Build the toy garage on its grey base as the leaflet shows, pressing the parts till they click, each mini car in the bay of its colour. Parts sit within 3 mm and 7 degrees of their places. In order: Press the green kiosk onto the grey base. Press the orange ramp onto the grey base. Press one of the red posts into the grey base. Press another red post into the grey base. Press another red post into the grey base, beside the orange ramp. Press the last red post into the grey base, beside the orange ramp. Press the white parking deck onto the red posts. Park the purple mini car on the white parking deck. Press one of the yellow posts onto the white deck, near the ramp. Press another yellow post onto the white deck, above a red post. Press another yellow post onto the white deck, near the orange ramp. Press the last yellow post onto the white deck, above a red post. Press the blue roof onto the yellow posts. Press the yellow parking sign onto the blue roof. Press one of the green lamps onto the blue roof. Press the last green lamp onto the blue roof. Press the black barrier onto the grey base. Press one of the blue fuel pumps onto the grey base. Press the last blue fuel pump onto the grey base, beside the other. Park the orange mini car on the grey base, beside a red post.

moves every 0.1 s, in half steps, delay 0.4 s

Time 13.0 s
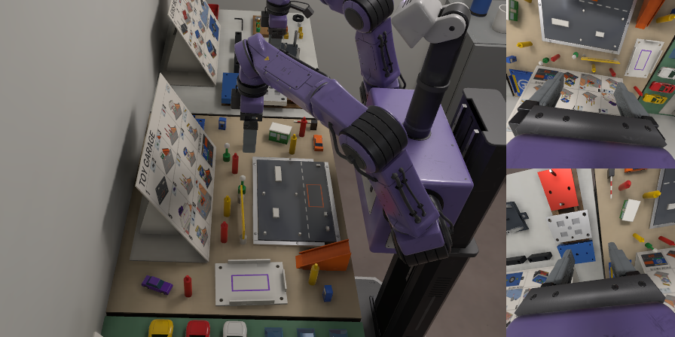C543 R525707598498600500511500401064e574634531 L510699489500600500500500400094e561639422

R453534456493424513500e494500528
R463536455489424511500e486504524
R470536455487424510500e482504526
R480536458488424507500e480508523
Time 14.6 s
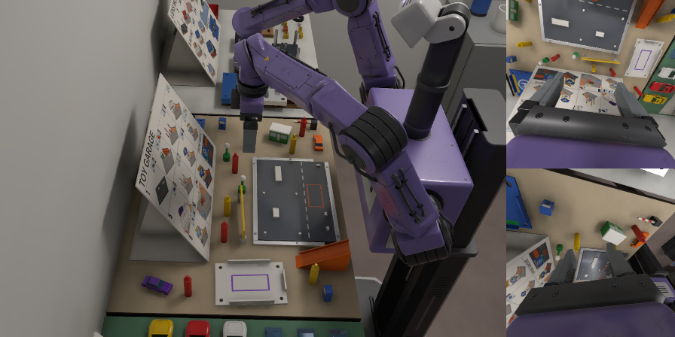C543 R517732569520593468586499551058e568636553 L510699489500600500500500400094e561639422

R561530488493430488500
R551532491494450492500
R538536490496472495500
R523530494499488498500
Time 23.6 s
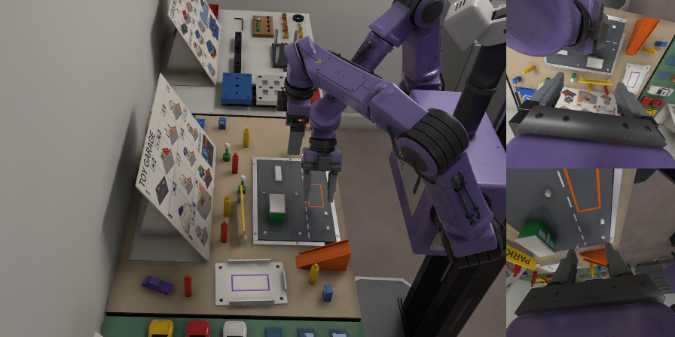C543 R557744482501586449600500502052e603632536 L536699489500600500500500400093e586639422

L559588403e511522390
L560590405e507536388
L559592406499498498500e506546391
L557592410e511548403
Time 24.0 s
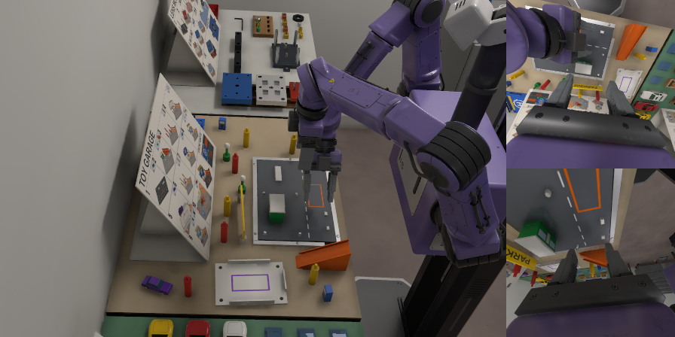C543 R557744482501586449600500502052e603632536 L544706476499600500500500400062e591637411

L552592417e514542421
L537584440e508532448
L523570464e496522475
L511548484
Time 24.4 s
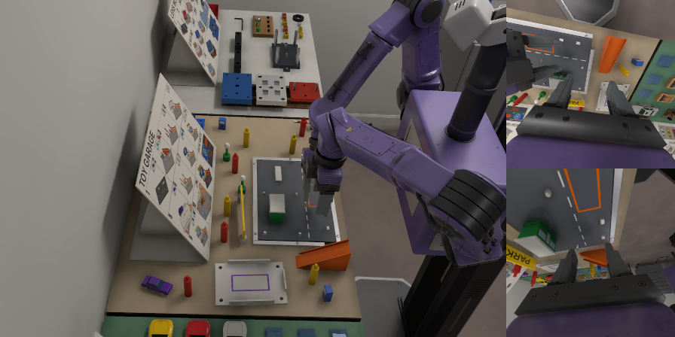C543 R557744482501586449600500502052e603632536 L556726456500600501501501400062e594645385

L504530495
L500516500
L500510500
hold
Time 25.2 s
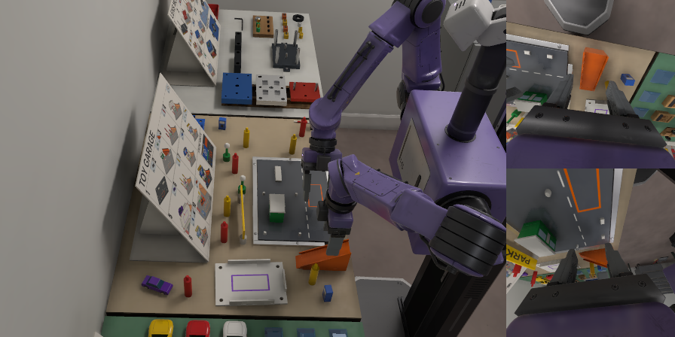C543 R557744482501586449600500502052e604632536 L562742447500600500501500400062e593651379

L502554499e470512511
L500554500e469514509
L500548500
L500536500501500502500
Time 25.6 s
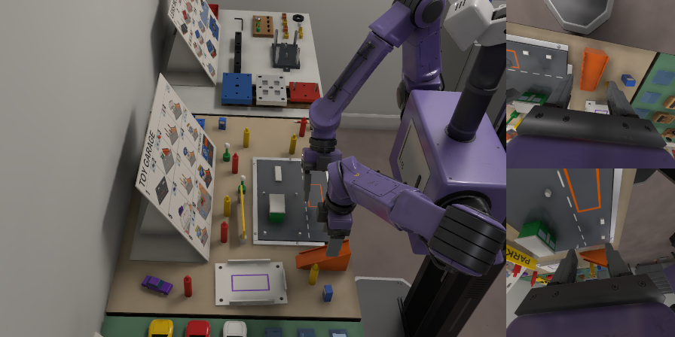C543 R557744482501586449600501502052e604632536 L562744447500600500501500400062e592651379

L500522500
L500510500501498502460
L500504500500498500460
L500500500500500500460
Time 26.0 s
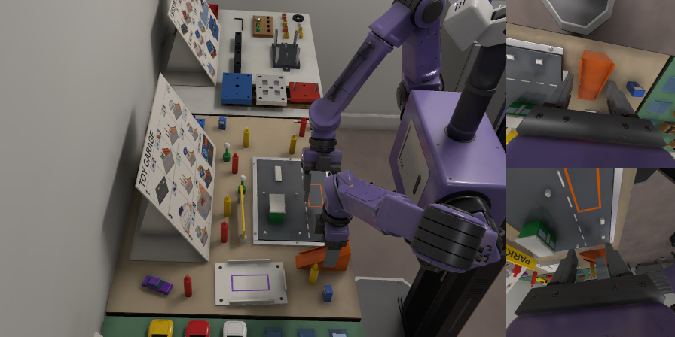C543 R557744482501586449600500502052e604632536 L562755447500600500501500400062e586653382

L500500500500500500490
R500498503 L500500500500500500490
R493484513e506496518 L500500500500500500490
R481470530504504499500e506494546 L501496502
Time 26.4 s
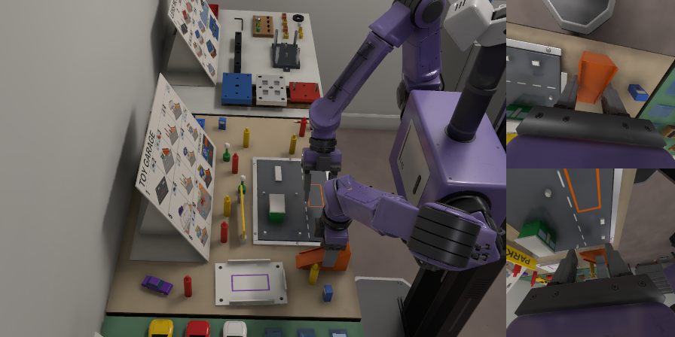C543 R557744482501586449600500502052e604632536 L562756447500600500501500400042e585653382

R461468561510510497500e502496562 L497474510
R446478590516518495500e498500552 L492448522500506500500
R435488609521520494500e497500525 L480432549500528500500
R432494614522520496500 L471430576500554500500
R429496617522520496500 L460440602500570500500e445504563
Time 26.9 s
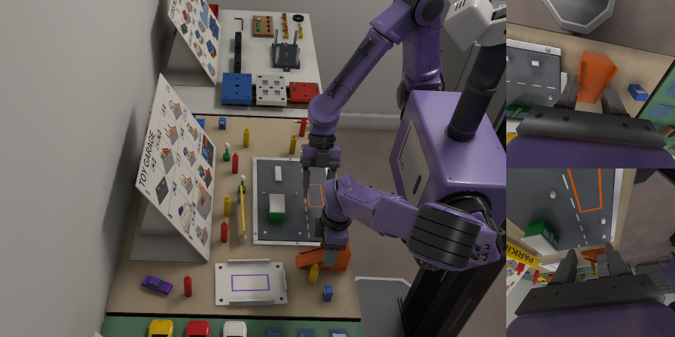C543 R556742484500587450600500501052e604631539 L562756447500600500501500400042e585653382

R428498619523522494500 L454452617500576500500e433514577
R428496619523522494500 L452470624502578499500e426524588
R430496618522520496500 L452484624502580499500e429532594
R431496617522520496500 L453494622503578500500e434540597
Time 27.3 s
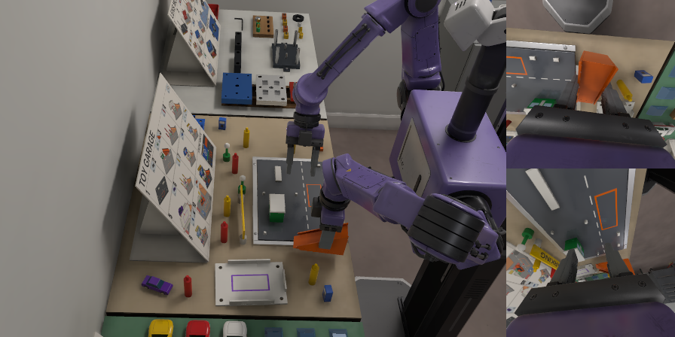C543 R543738506498592462599498488052e603632546 L558743457499600500479500402042e582651389

R431496617522520496500 L453500622501578502500e441550600
R430494618523520494500 L453508622501578502500e449558603
R430494618522520496500 L452518621501578502500e456566606
R432494614522520496500 L454530617501576502500e466572603
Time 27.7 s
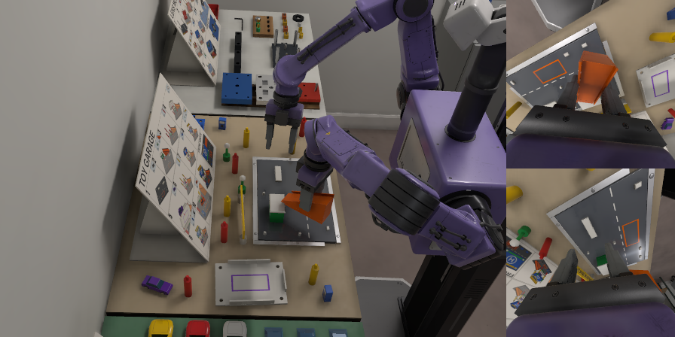C543 R529737528497597475597496474052e597634543 L548738480501600499434500425042e568656407

R437496608520520497500 L458538606502570503500e475574595
R448496589518516496500 L470542579502552503500
R460496566513512497500 L478538550502530503500
R478496537 L488530524501514502500
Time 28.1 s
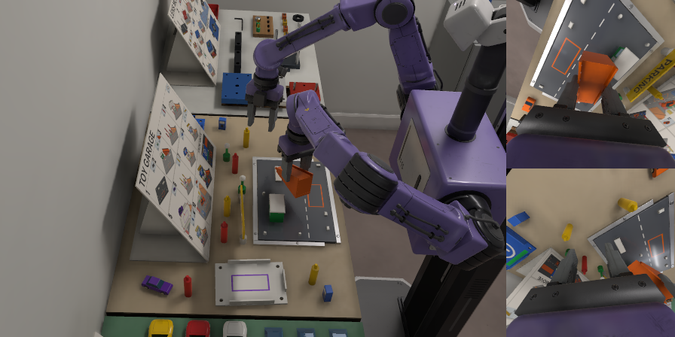C543 R518737547498599487593497463052e589637543 L541739501501600499408500462042e561665422

L493522508
L498516501
L499510498
L502506499
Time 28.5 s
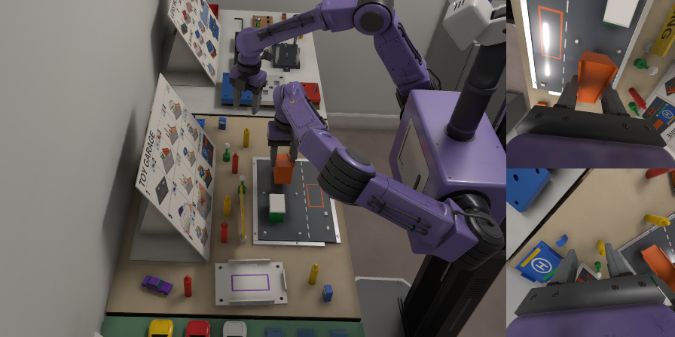C543 R508736565500600498588499453052e580643544 L535746517500600500400500496042e558677437

hold
hold
hold
L499502498500498500500
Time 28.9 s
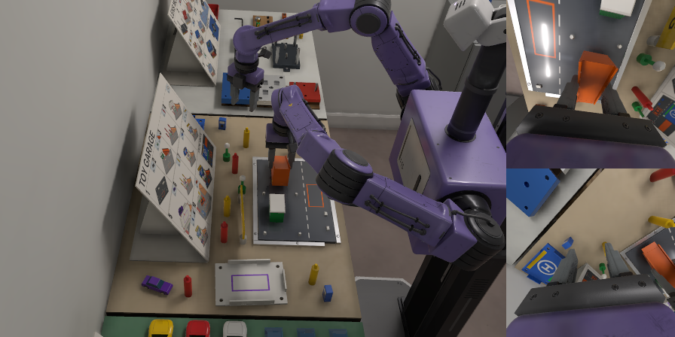C543 R507736567500600500588500452052e579644545 L534749518500600500400500499042e557679439

L497506500
L499508498
L500508500
L500514500
L500520500
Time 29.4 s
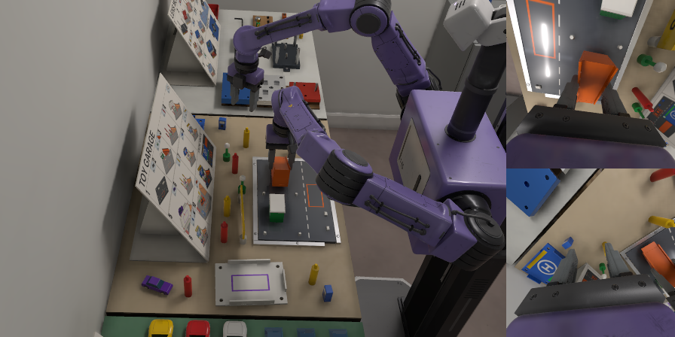C543 R507736567500600500588500452052e579644545 L534750518500600500400500498042e557679439

L499524498
L499522498
hold
L500516500
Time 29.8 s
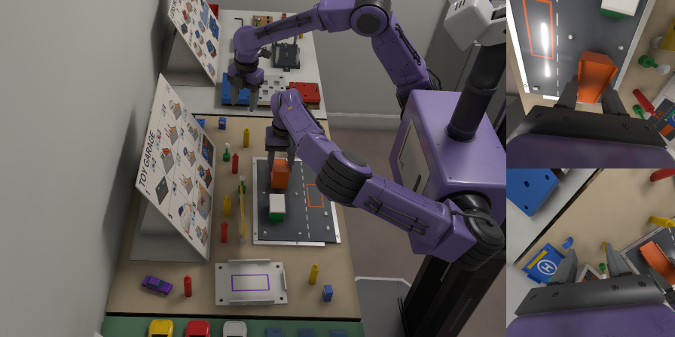C543 R507736567500600500588500452052e579644545 L534752518500600500400500498042e557680439

L500516500500500500500
hold
hold
L500508500500500500513e498506494
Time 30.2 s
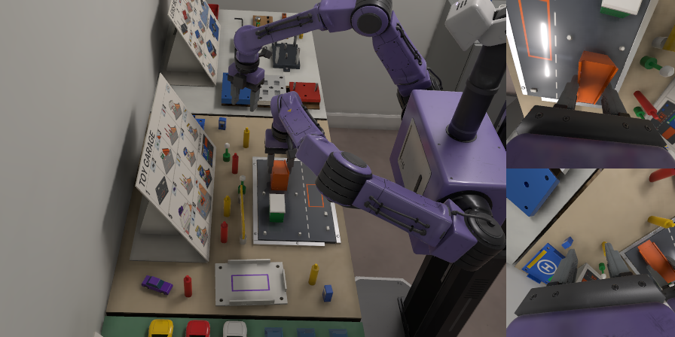C543 R507735567500600500588500452052e579644545 L534754518500600500400500498042e557681439

L500500500e498504494
hold
L500488500
L502468499
L499442496
L491414485500504500500e508462481
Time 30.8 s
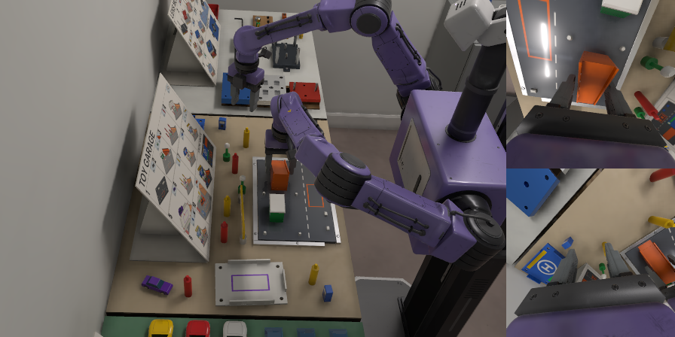C543 R507736567500600500588500452052e579644545 L534754518500600500400500498055e557681439

L480398468500512500500e507462467
L460406440500524500500e501472446
L444428412500536500480e495486428
L432456393499542498500e489504417
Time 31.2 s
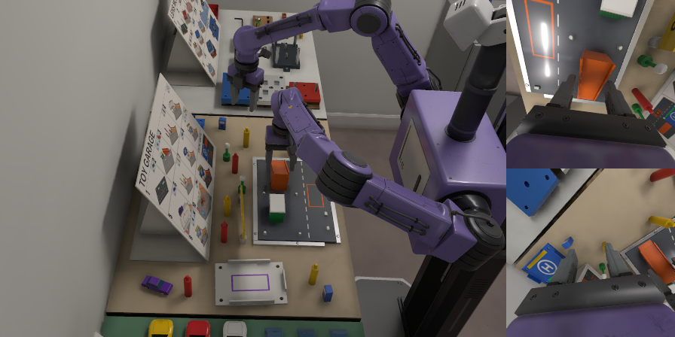C543 R507736567500600500588500452052e579644545 L534749517500600500400500498055e557678438

L427474384499546498500e489516415
L426488383499546498500e492524418
L426492383498548501500e494528424
L426498383498546501500e497532428
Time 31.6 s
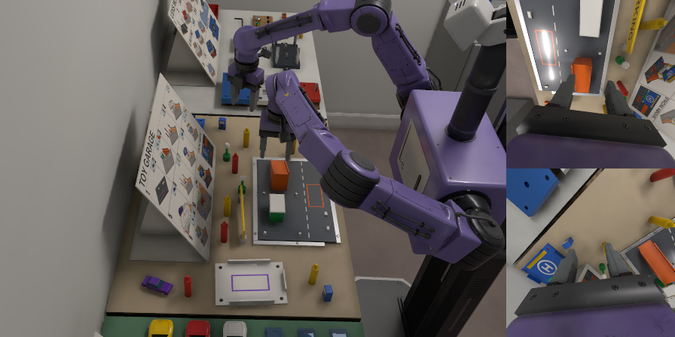C543 R507736567500600499588500452052e579644545 L527732508499600501401499512043e558673429

L425504384498546501500e499536437
L431526392500544500500
L441546409498538501500
L462560441498524501500
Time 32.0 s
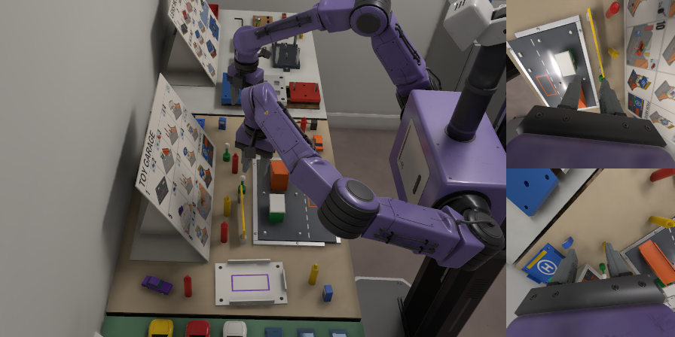C543 R507736567500600500588500452052e579644545 L512727483500600501410500545035e556678410

L481560472
L495546491
L499530498
L500516500500500500500
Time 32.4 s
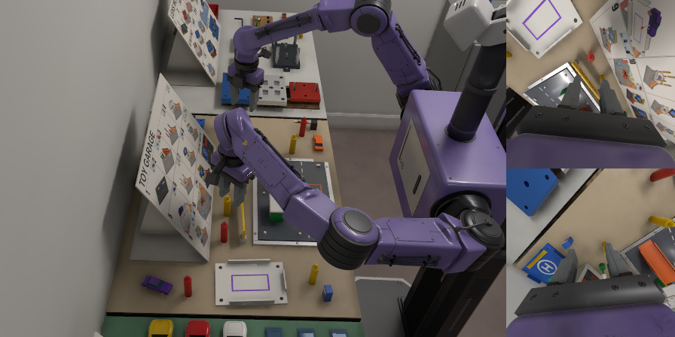C543 R507736567500600500588500452052e579644545 L500732465500600501424499565035e556684402

L500510500e499514498
hold
hold
hold
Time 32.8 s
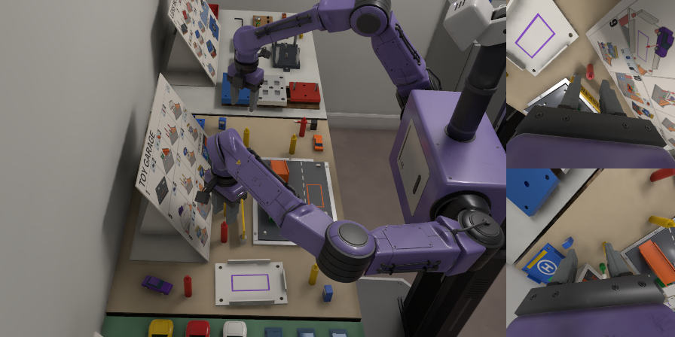C543 R507736567500600500588500452052e579644545 L498741462500600500427500569035e555689400

L502526499
R500500500 L500552497
L500564497499500498500
L499556498
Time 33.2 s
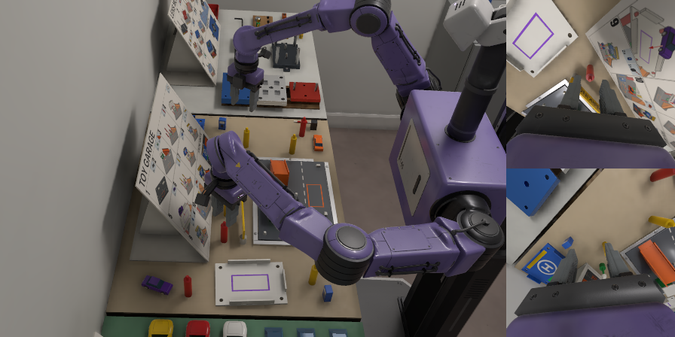C543 R507736567500600500588500452052e579644545 L498742462500600500427500569035e555691400

L500536500
L502518499498500501464
hold
hold
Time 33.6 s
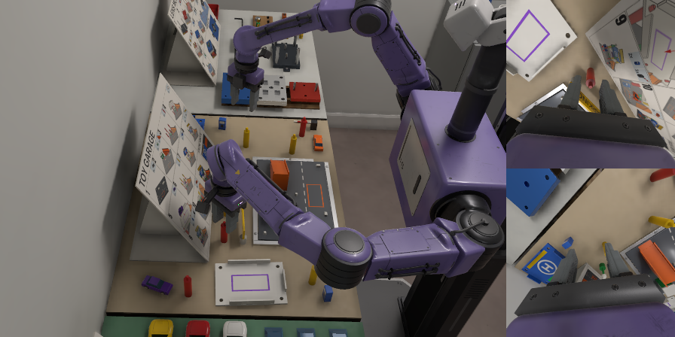C543 R507736567500600500588500452052e579644545 L498749461500600500427500569035e555694400

L500500500
L500496500
L500478500
L504452502500502500500e503484498
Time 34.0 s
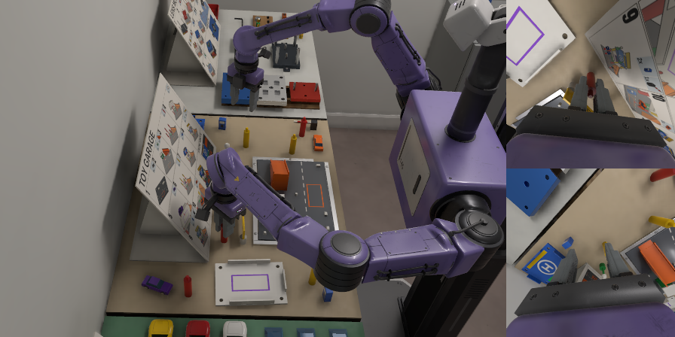C543 R507736567500600500588500452052e579644545 L498754461500600499427501569016e555696400

L519422505500512500500e507468492
L539408508500524500500e511462484
L571422513500542500500
L595452517502556499500
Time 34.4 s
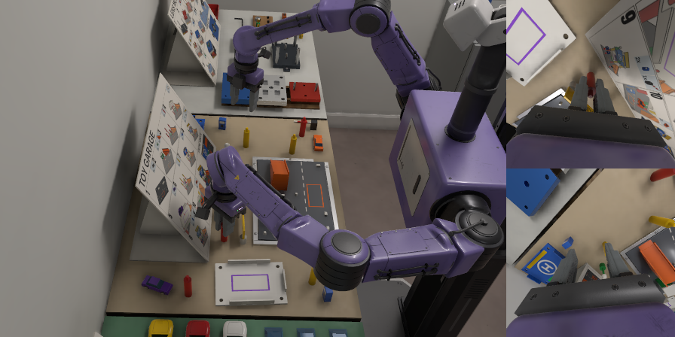C543 R507736567500600500588500452052e579644545 L498752461500600499427501569016e555695400

L600496518500564497500
L594528516500560497500e508524471
L568548513499542498500e502536480
L540548509
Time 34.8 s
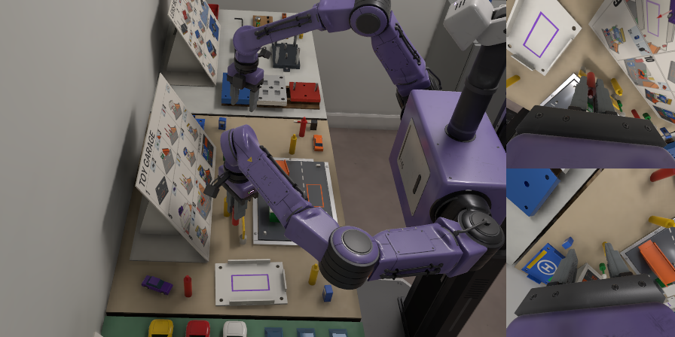C543 R507736567500600500588500452052e579644545 L510736464499600500446499584016e558688394

L518538504
L506526501
L502516499
L500510500
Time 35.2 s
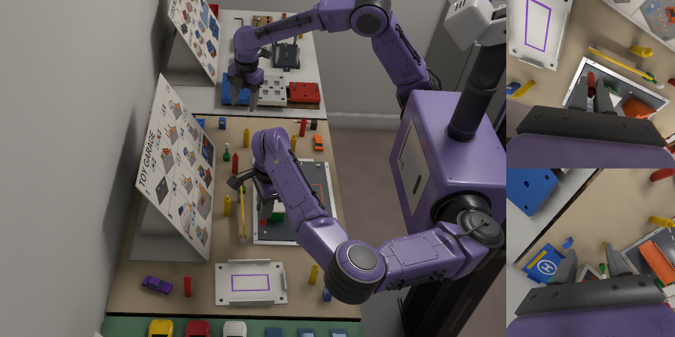C543 R507736567500600500588500452052e579644545 L523743466499600500472500596016e559692390

hold
hold
hold
L503508500
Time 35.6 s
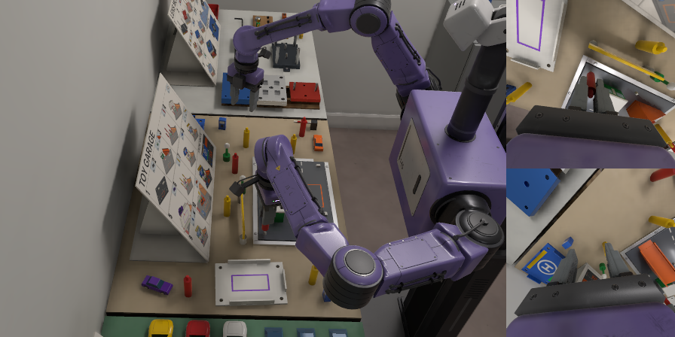C543 R507736567500600500588500452052e579644545 L524746466500600500472500596016e558694390

L503518500500502497500
L502524499
L500526500500500500500
L500524500
L502524499
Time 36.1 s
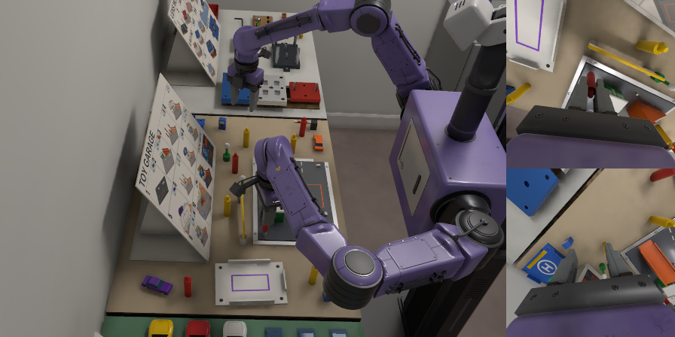C543 R507736567500600500588500452052e579644545 L524748466500600500472500596016e558695390

L502520499
hold
hold
hold
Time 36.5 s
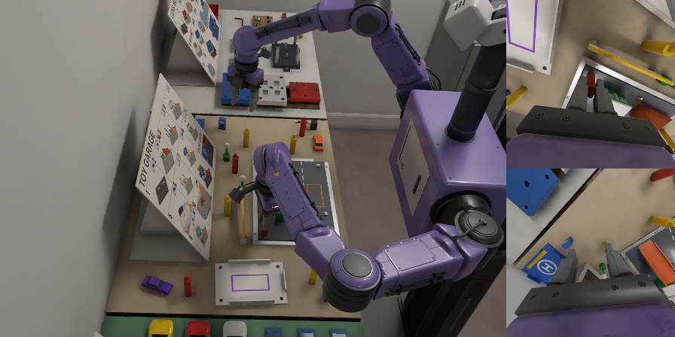C543 R507736567500600500588500452052e579644545 L524752466500600500473500596016e558697390

hold
L500508500499500498513e498512501
L500502500e500504500
L500498500e500502500
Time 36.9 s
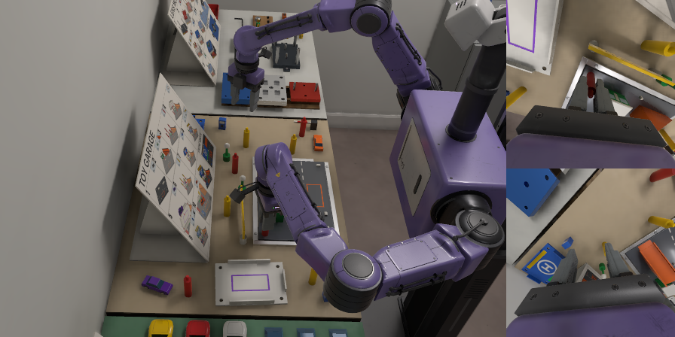C543 R507736567500600500588500452052e579644545 L524752466500600500473500596016e558697390

L500488500
L501468502
L499446498
L490418490500496500500
L477402477500490500506e511448494
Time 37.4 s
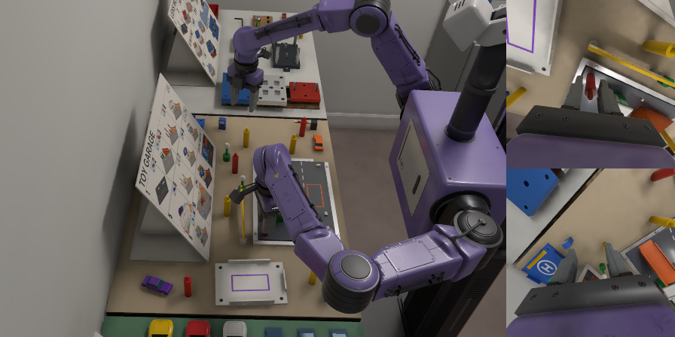C543 R506736567500600500588500452052e579644545 L524752466501600499473501596029e558698390

L453414453500476500500e515458486
L430440430500464500500e513474485
L411468412500454500500e512486483
L405482407500452500500e507492489
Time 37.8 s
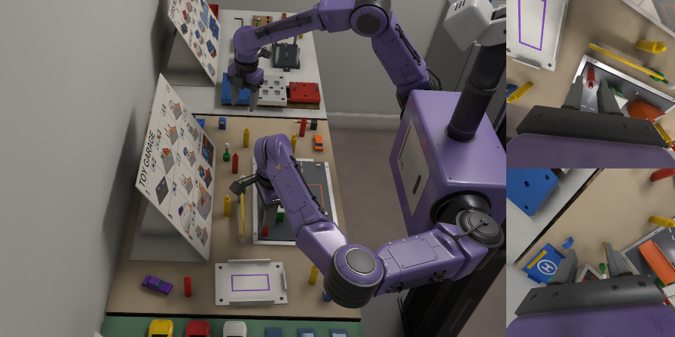C543 R507736567500600500588500452052e579644545 L524743466500600500472500596029e559692390

L405490407500452500500e504498495
L406494406500452500500e496500505
L406496406498452501500e493504513
L407502407498452501500e487506523
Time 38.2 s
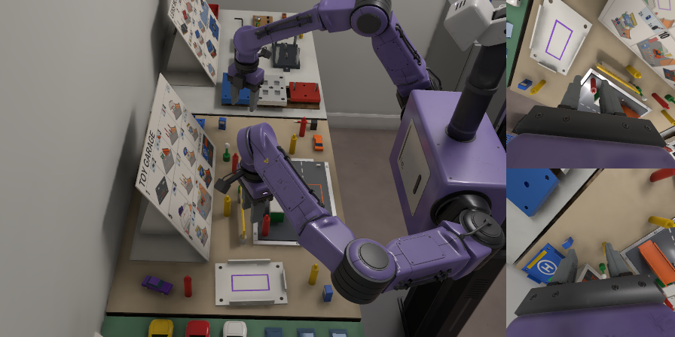C543 R507736567500600500588500452052e579644545 L512730454500600500453500588035e561686387

L415522417498456501500e482516529
L428544427498462501500
L453558453500476503500
L474560477
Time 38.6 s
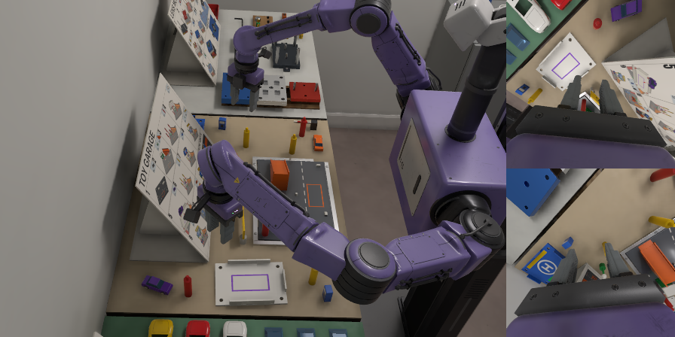C543 R507736567500600500588500452052e579644545 L494728436501600501428500569035e561686388

L492546493
L499530498498500501500
L500516500
L500510500
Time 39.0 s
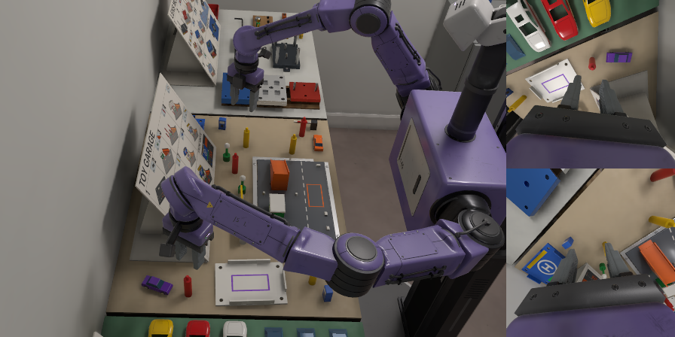C543 R507736567500600500588500452052e579644545 L480735422501600501413501549035e558689393

L500506500
hold
hold
hold
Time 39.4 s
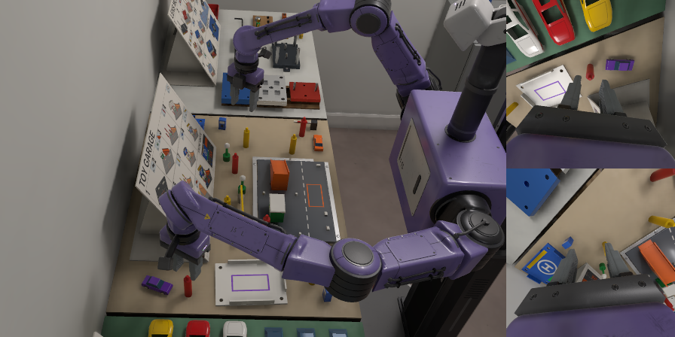C543 R507736567500600500588500452052e579644545 L479742421500600500412500548035e558692392

L502524499
L502548496500498500500
L502562496
L500554497e502526493
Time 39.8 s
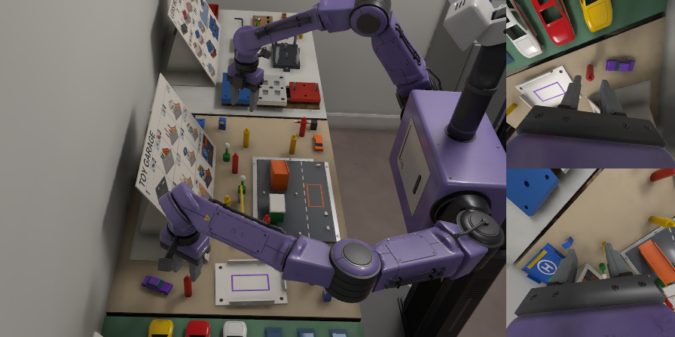C543 R507736567500600500588500452052e579644545 L479742421500600500412500548035e558692392

L500536500e502520496
L501518502500500503464e501512494
hold
L500500500500500500500
